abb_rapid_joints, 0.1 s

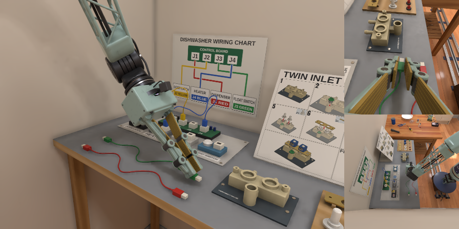R joints -16 56 90 -50 64 -34, 850 -8 48, -4 -72 -69, -100 8 -3, 15. Torso joints 151. Base. Camera 379 -294 379, 76 56 -33, 60 -80 3
MoveAbsJ [-15.9,56.1,89.7,-49.8,64.1,-34.0], vmax, fine, tool0;
g_MoveTo 15.5;
Set_torso [150.7];
Set_base [0.0,0.0,0.0];

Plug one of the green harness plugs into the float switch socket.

MoveAbsJ [-13.4,51.6,91.9,-45.0,57.4,-32.0], vmax, fine, tool0;
g_MoveTo 0.0;
